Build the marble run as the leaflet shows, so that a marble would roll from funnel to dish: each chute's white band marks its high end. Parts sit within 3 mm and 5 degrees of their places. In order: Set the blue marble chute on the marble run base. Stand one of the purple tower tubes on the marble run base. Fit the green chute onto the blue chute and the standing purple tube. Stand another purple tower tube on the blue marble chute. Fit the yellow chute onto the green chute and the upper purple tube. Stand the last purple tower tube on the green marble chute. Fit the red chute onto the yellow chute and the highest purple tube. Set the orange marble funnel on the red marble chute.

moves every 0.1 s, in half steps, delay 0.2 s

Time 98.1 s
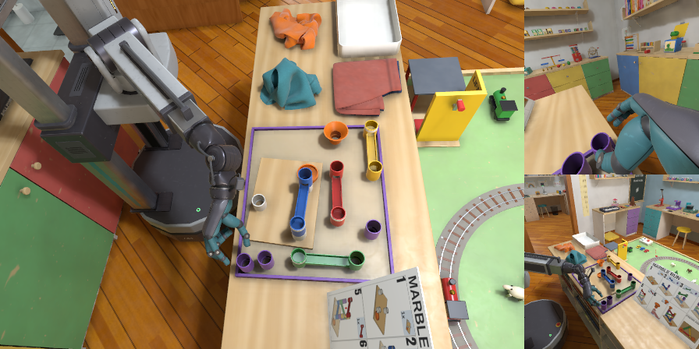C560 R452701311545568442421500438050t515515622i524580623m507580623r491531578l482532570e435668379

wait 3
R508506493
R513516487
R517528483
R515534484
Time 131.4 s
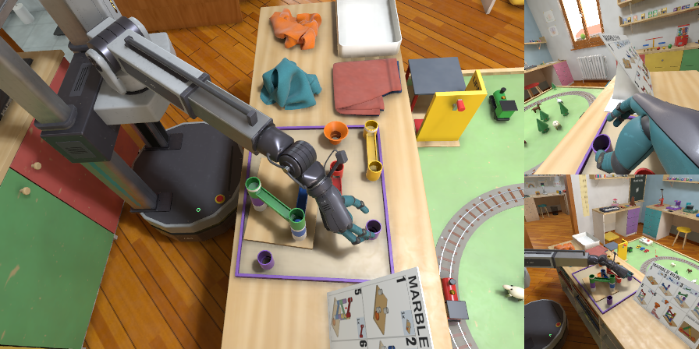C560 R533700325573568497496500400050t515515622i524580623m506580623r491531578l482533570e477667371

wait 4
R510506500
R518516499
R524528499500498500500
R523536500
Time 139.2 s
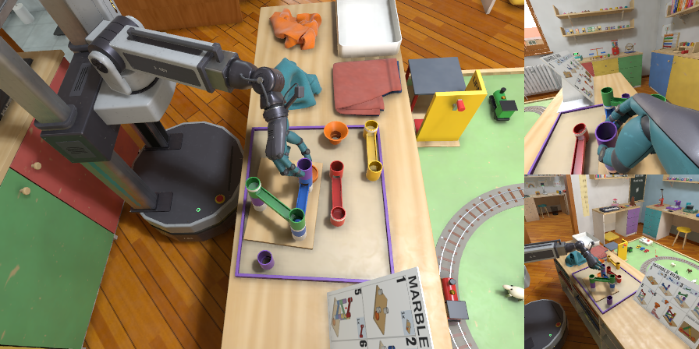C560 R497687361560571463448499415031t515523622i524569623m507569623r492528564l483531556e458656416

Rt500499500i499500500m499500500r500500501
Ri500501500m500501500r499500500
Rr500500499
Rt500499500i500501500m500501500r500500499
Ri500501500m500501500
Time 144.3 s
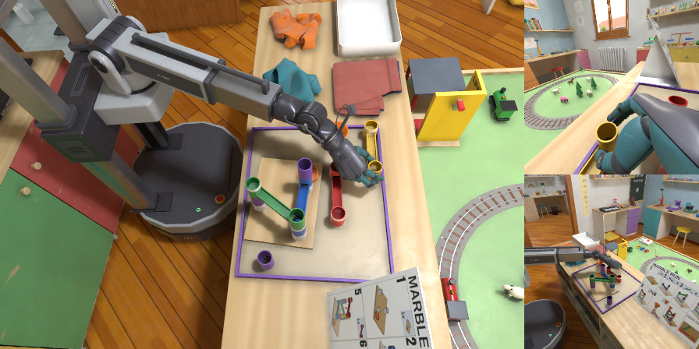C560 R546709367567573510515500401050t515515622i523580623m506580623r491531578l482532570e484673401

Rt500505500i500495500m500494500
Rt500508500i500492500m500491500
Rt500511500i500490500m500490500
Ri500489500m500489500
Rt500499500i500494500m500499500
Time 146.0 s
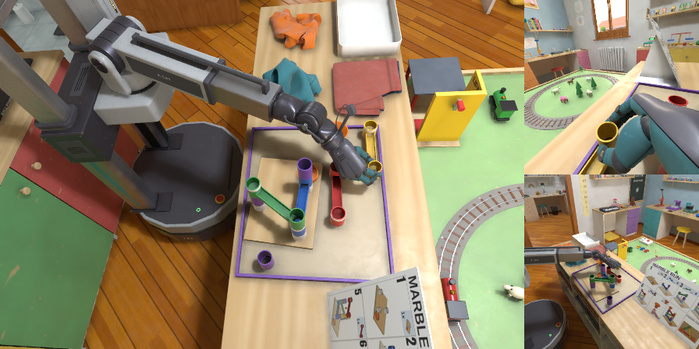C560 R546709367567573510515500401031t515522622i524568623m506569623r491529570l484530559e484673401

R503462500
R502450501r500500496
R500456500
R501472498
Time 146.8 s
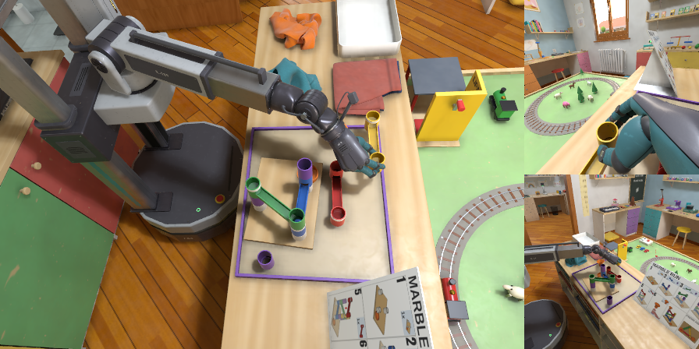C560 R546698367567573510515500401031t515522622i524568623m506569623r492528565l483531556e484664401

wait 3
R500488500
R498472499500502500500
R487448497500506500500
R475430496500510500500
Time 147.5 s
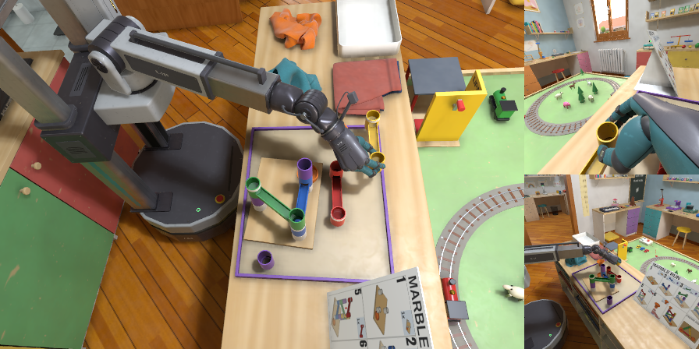C560 R546697367568573510514500401031t515522622i524568623m506569623r492528565l483531556e484662401

R454420494500520500500
R435420489499528502500
R420430485499534502500
R413444484502536501500
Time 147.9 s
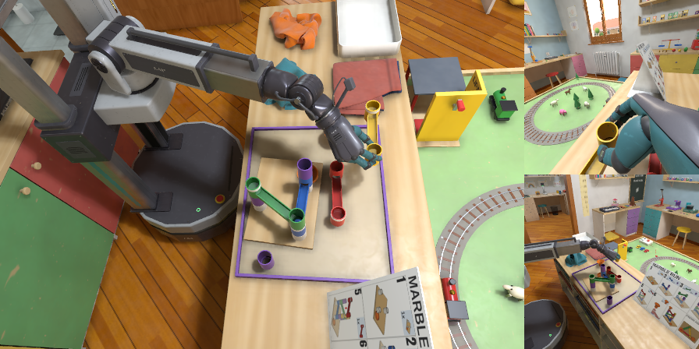C560 R538682366568573502503500400031t515522622i524568623m506569623r492528565l483531556e478648405

R410458484502538501500
R408466483499540502500
R410474482499540502500
R410478482502540501500
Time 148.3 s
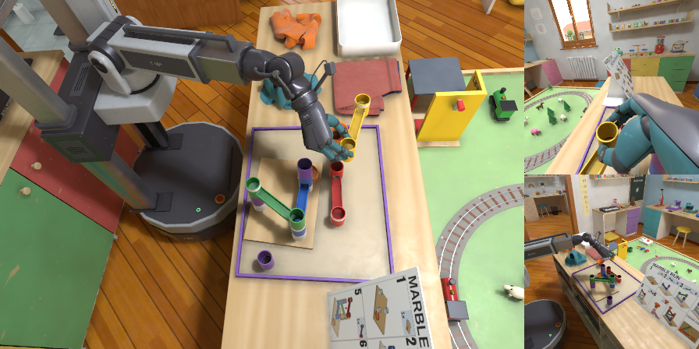C560 R519670362566573485477500403031t515522622i524568623m506569623r492528565l483531556e467640409

R410486482502540501500
R410490482500540503500
R410494482500540503500
R410498482500540503500
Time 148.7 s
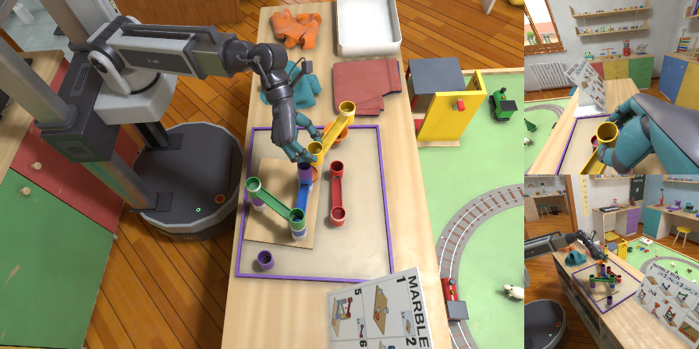C560 R502666358561573469454501411031t515522622i524568623m506569623r492528565l483531556e461637411

R410504482500540503500
R413508481502540501500
R418514481502538501500
R427522483500534503500
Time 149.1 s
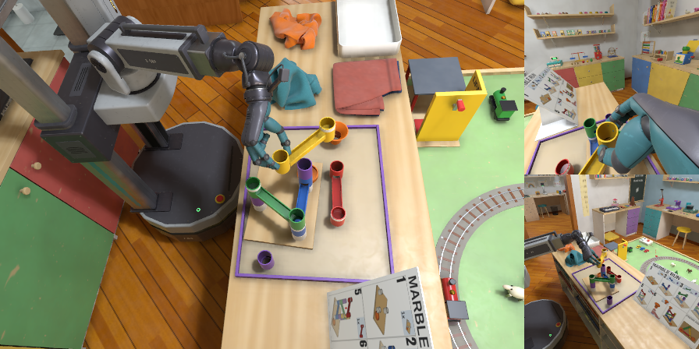C560 R482665354549574454431500428031t515522622i524568623m506569623r492528565l483531556e454637411

R449524487500524503500
R474522494500514500500
R491514498500506500500
hold
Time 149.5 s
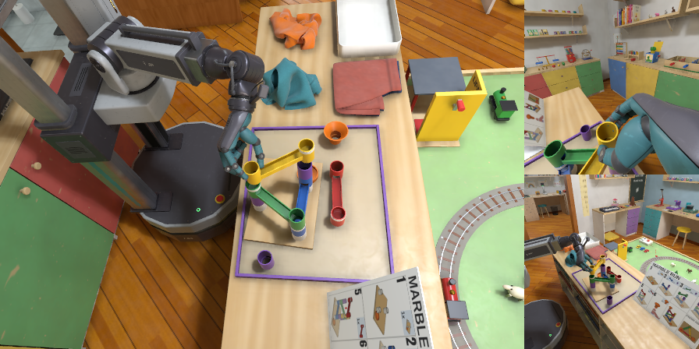C560 R466669350537574444416501445031t515522622i524568623m506569623r492528565l483531556e449640409

hold
hold
hold
hold
hold
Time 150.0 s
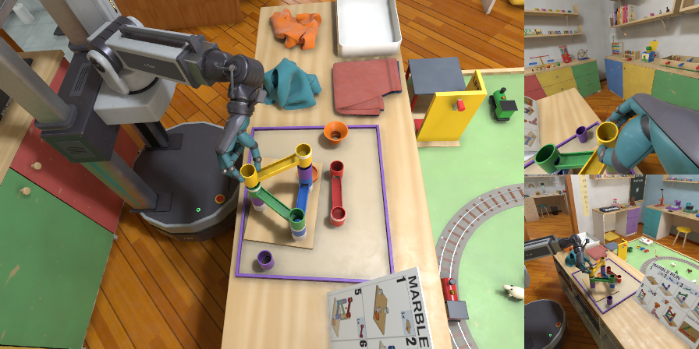C560 R465671350536574443415501447031t515522622i524568623m506569623r492528565l483531556e449641409

R503504500
R503506500
R503508500
R502510501
R502510501
R503510500
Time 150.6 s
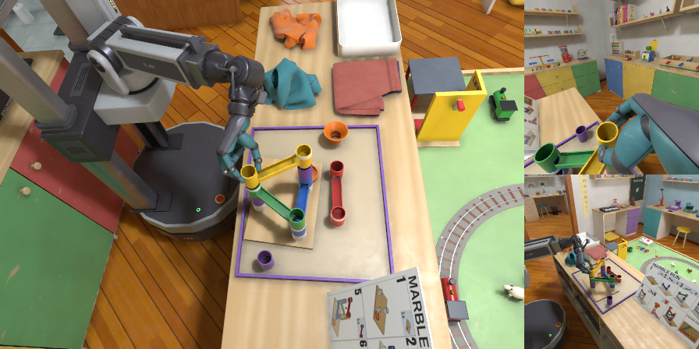C560 R465672350536574443415501447031t515522622i524568623m506569623r492528565l483531556e449642409

R503510500
R503510500
R502508501
Rt501520494i498491498m501490497
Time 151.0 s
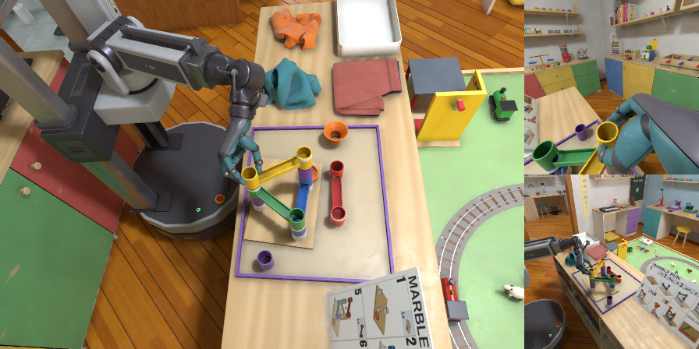C560 R465674350536574443415501447031t515522622i524568623m506569623r492528565l483531556e449644409

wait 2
Rt500510498i500495500m499495499r500500499
Rt501500500i501500500m499500500r500500499
Rt500499500m499500500r499500500
Ri500501500m500501500r499500500
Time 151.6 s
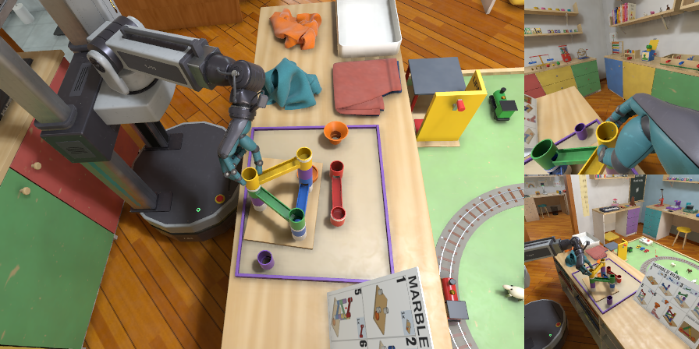C560 R465675350536574443415501447032t515522622i523569623m507569623r492528565l483531556e449644409

Rt499500500i499501500r500500499
Rt500499500i499501500m500501500r500500499
Rt500495500i500505500m500505500r501500500l500500501
Rt500492500i500509500m500511499r500500504l500500502
Rt499494500m500509499r500502509l499500507
Rt499498500l499500510
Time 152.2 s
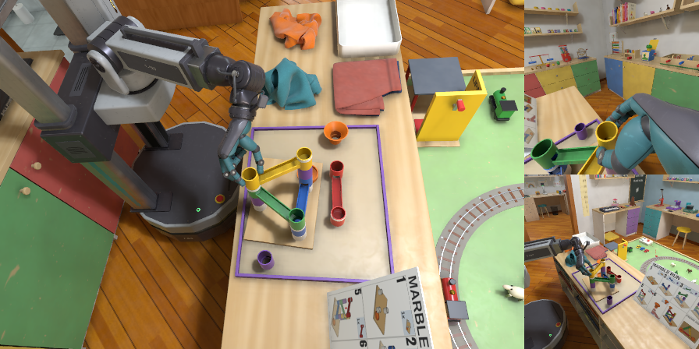C560 R465675350536574443415501447040t516518622i523573623m506573624r492528566l483531557e449644409

Rt499501500m500501500r500502508l500500510
Rl500501508
Rt500501500l500501502
Rr499501501l500501502
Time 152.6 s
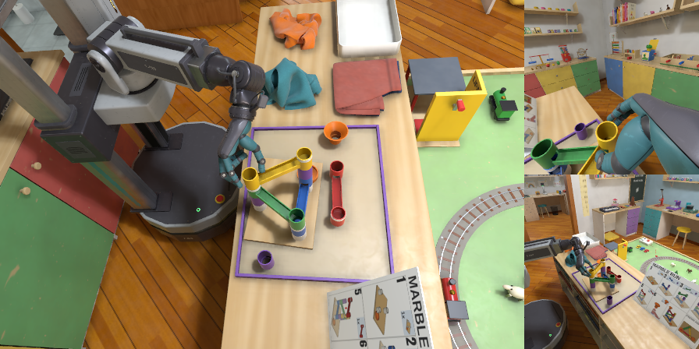C560 R465675350536574443415501447051t515514622i523579623m506581623r492530576l482531567e449644409

Rl500501502
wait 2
R501490498
R501478498
R502460497
R502450491500496500500
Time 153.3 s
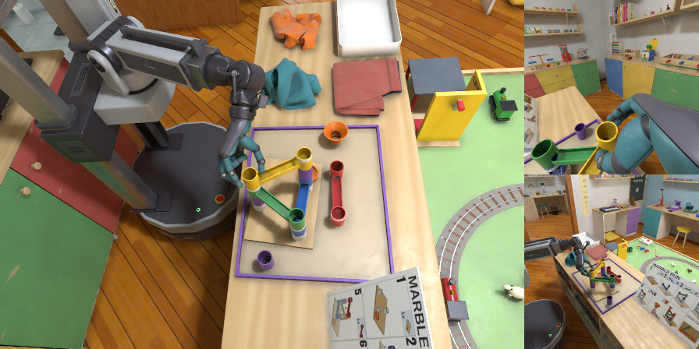C560 R465674350536574443415501447050t515515622i523579623m506580623r491532578l482532570e449644409

R501462470497486500500
R500482446494476498500
R498504432494470495500
R497522426494466495500
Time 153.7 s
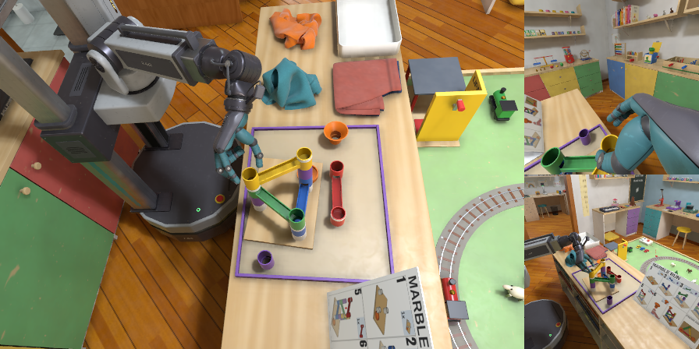C560 R465666347538574445417501444050t515515622i523579623m506580623r491532578l482532570e448637407

R497540423494464495500
R498550422492464494500
R497562423493466492500
R497570426495466493500
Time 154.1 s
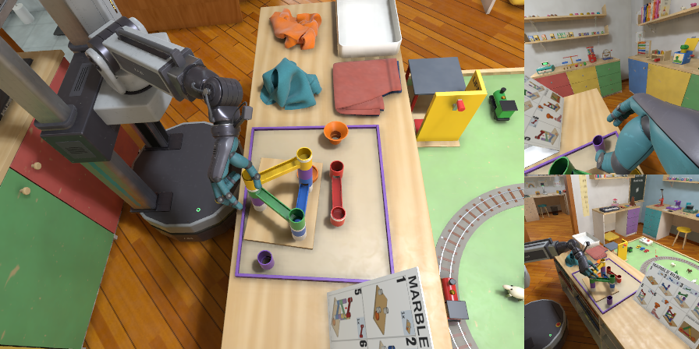C560 R465670332553571453433500426050t515515622i523580623m506580623r491532578l482532570e438642395

R495580432495470493500
R496584441495474493500
R498582458497480495500
R500574472498488499500
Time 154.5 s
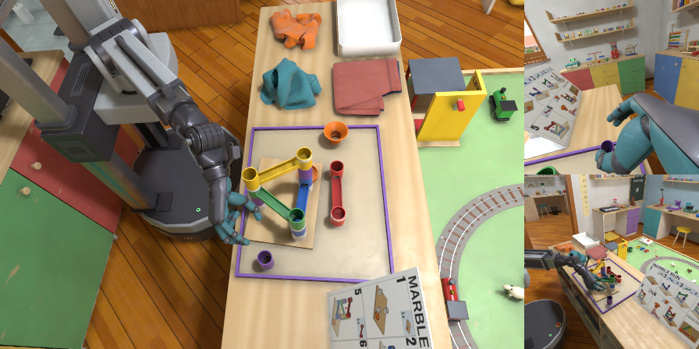C560 R465684317566566465453500412050t515515622i523580623m506580623r491532578l482532570e429655380

R500554487500494500500
R501534496
R500518500
R502506501500500500500
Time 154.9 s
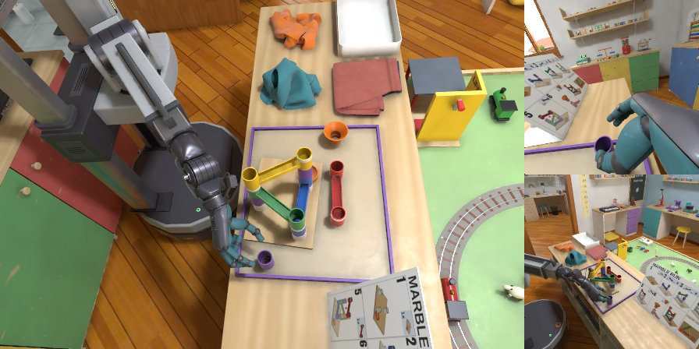C560 R465699310571564471463500407050t515515622i523580623m506580623r491532578l482532570e425669372

hold
hold
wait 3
R510508497
R518516494
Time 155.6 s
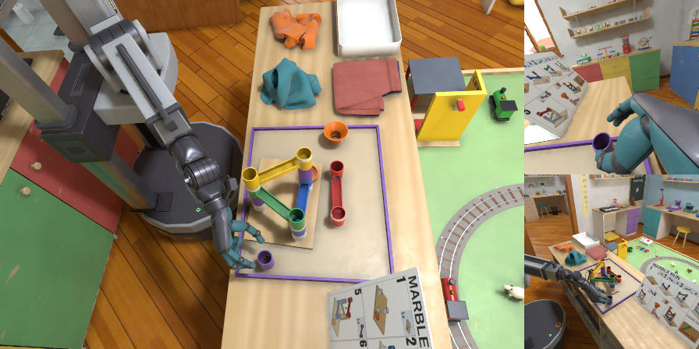C560 R465701310571564471463500407050t515515622i523580623m506580623r491532578l482532570e425670372

R522526492
R521534493
R514534496
R507528498
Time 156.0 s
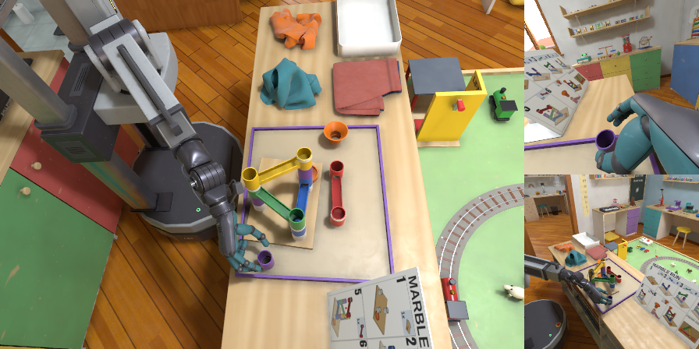C560 R468706308571564471463500407050t515515622i523580623m506580623r491532578l482532570e428674370

R502516501
hold
R502500501
Rt500501500i500501500m500498500
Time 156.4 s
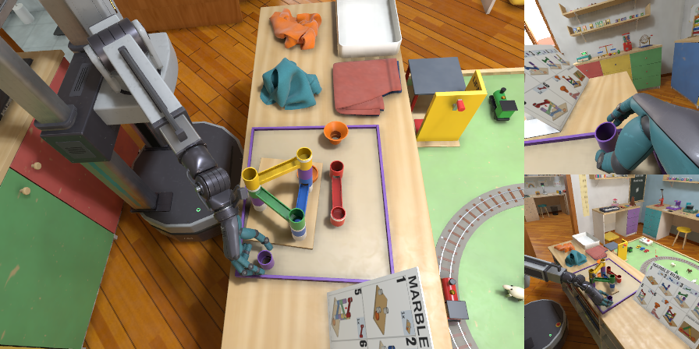C560 R469710308571564471463500407050t515515622i523580623m506580623r491532578l482532570e428677370

Rt500505500i500497500m500495500
Rt500508500i500494500m500492500
Rt500510500i500491500m500490500
Rt500508500i500490500m500489500
Rt500506500
Rt500500499i500497499m500499499
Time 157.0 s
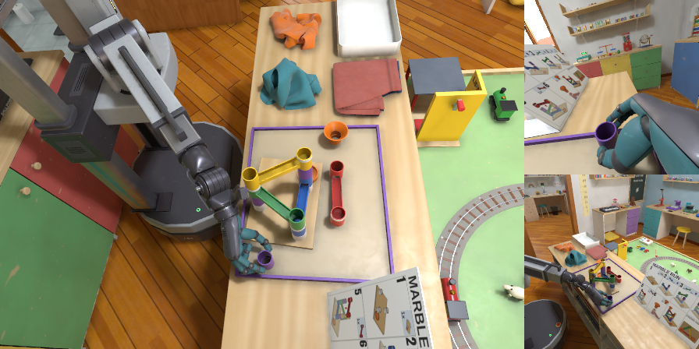C560 R469710308571564471463500407037t515522622i523574623m506573623r491532578l482532570e428677370

Rt501508497i500496499m500497498r500499498l501500499
Rt502515495i499494498m499494497r501499496l501499496
Rt502519495i499492499m499492498l502499496
Rt502517496r500499496l502499496
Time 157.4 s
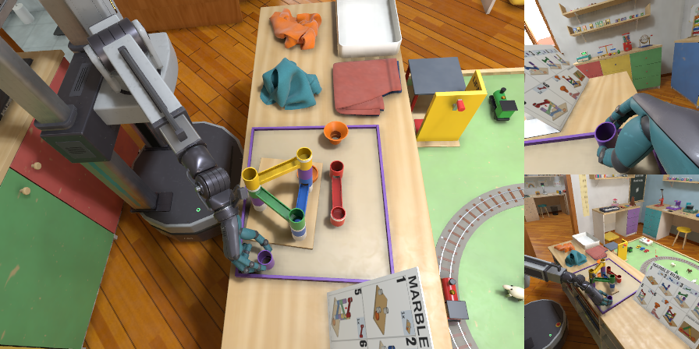C560 R469710308571564471463500407034t515521622i524570623m507570623r491532578l482532570e428677370

Rt501516496i499491499r500499496l502500496
Ri499490498m500491497r500499496l501499496
Rr500499496l501499496
Rr500499496l500499496
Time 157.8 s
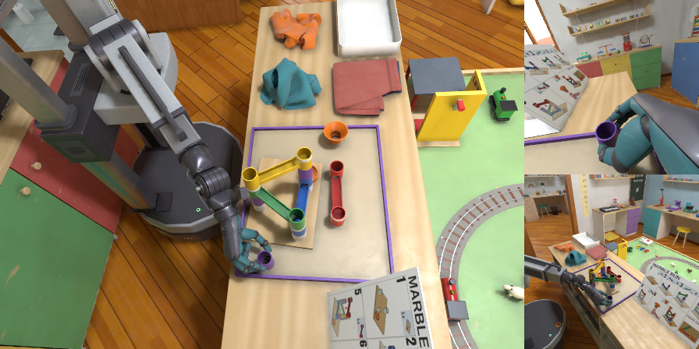C560 R469710308571564471463500407032t515523622i523570623m506570623r492530574l484531565e428677370

R502498501
R502490501r500499496l500500498
R503480500r500499496l500501498
R503462500
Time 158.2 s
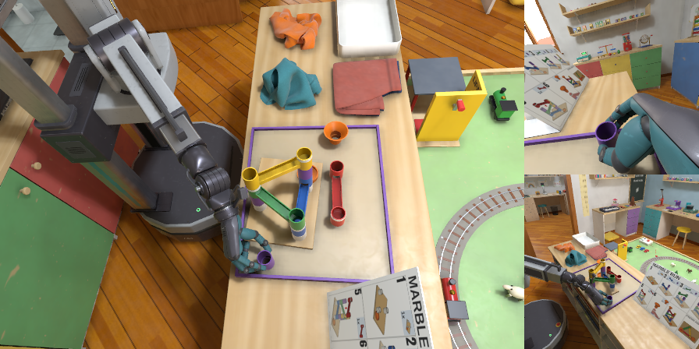C560 R469709308571564471463500407031t515523622i523570623m506569623r492529569l484530559e428676370

R502450501r500500496l500501499
R502456501
R503472500
R503486500
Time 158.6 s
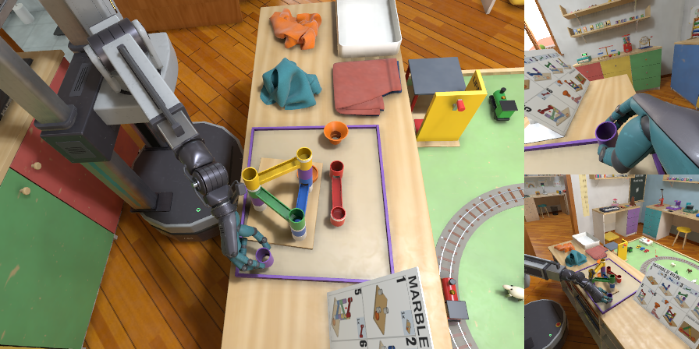C560 R469702308571564471463500407031t515523622i524570623m506569623r492528566l483531557e428671370

hold
hold
hold
hold
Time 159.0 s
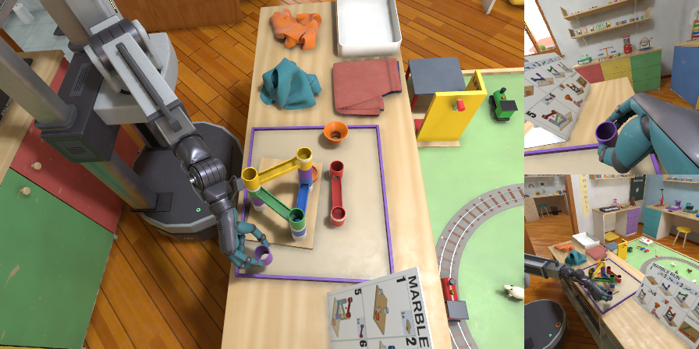C560 R469698308571564471463500407031t515523622i524570623m506569623r492528565l483531557e428668370

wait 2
R502488501
R503472502
R508446506500502500500
R515424510500504500500
R527410521499510502500
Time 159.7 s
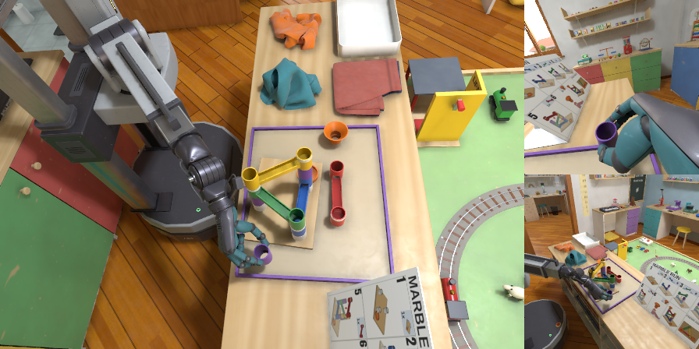C560 R469696308571564471463500407031t515523622i524570623m506569623r492528565l483531557e428665370

R541406532499516502500
R559418547502524501500
R572436557502530501500
R577464561500532503500
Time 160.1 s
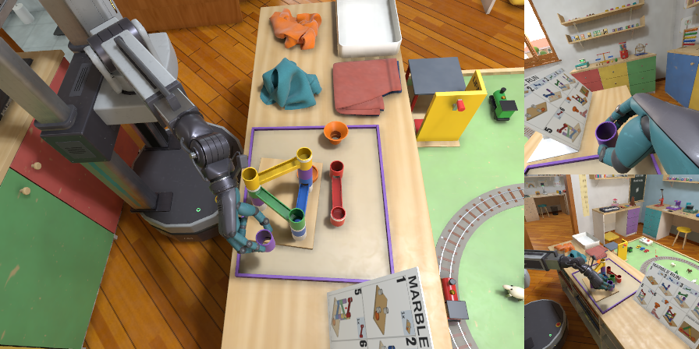C560 R474678312568565466456499410031t515523622i524570623m506569623r492528565l483531557e435651375

R572488557500530503500
R550508540499522502500
R528516522499512502500
R511514509500504500500
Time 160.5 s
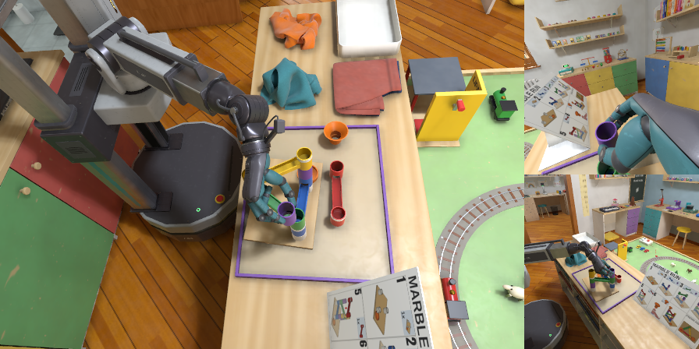C560 R488669324558566453437499422031t515523622i524569623m506569623r492528565l483531557e456643387

hold
hold
hold
hold
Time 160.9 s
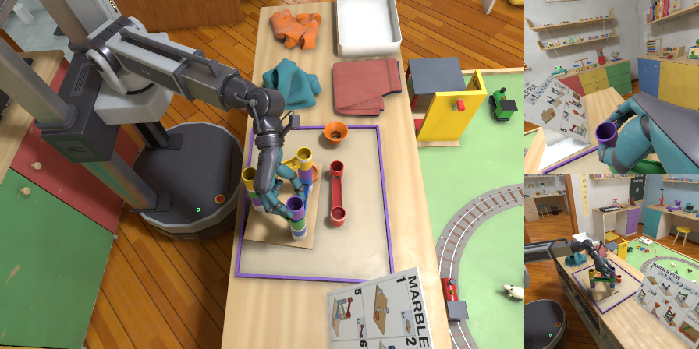C560 R491671327556566449433499425031t515523622i524569623m506569623r492528565l483531557e461645390

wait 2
R503502500
R503504500
R503508500502500501500
R503510500
R501510498
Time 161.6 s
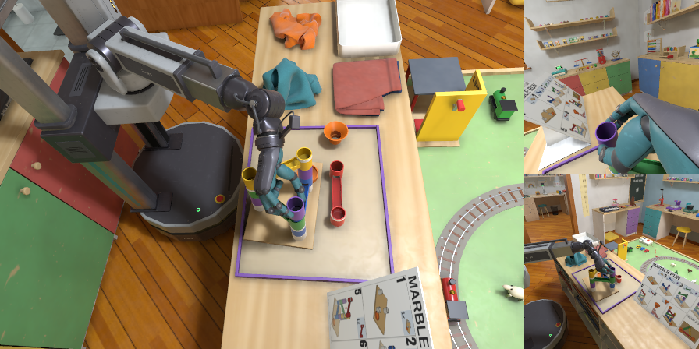C560 R491672327556566450433499425031t515523622i524569623m506569623r492528565l483531557e461645390

R500510500
R502510501
R502508501
R502506501
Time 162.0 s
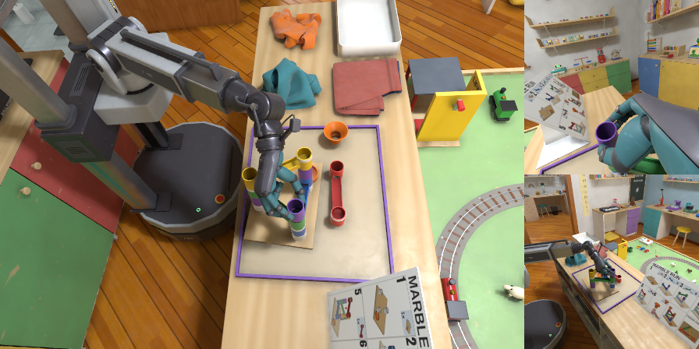C560 R491674327555567450433499425031t515523622i524569623m506569623r492528565l483531557e461647390

hold
Rt500516496r500501498
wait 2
Rt500508498i499496499m500496499r500500499
Rt501500500i500501500m500501500r500499500
Rt500499500
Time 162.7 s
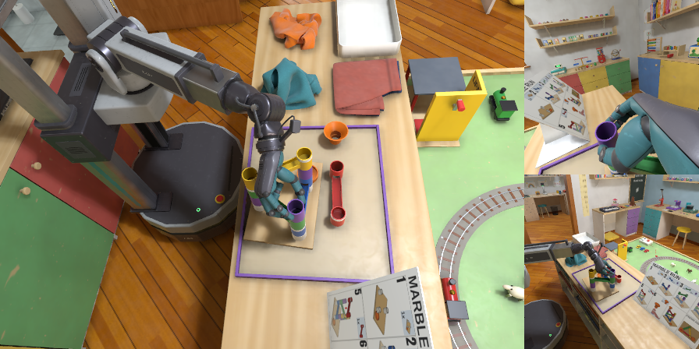C560 R491675327555567450433499425032t515522622i523570623m506570623r492529564l483531556e461648390

Rm500501500
Rt500499500i500501500
Rm500501500
Rt500495500i500505500m500505500r500500501
Rt500493500i500508500m500509500r500500503l499501504
Rt500495500r499502507l499500506
Rm500504500r499502507l500500510
Rr499501505l500500506
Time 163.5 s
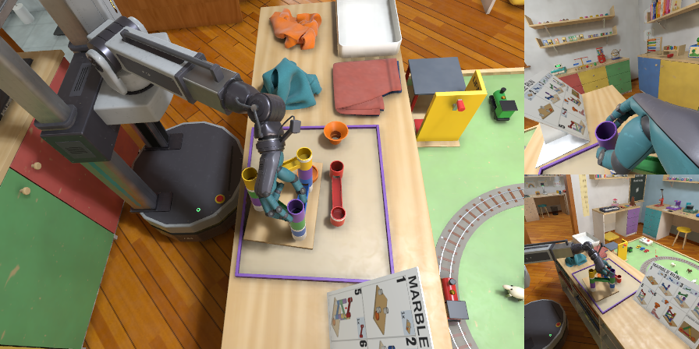C560 R491675327555567450433499425044t515517622i524576623m506576623r492528566l483531558e461648390

Rr500501503
Rr500501503l500500504
Rr500501503l500500504
Rr500501503l500501504
hold
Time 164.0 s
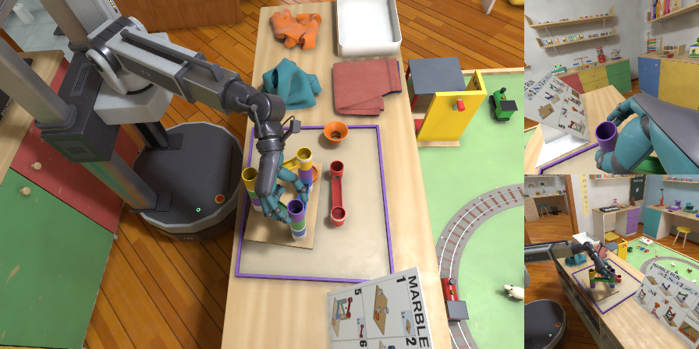C560 R491675327555567450433499425050t515515622i524580623m506580623r492531575l482531567e461648390

Rl500501502
R503494500
R503484500
R503472502
R505458507
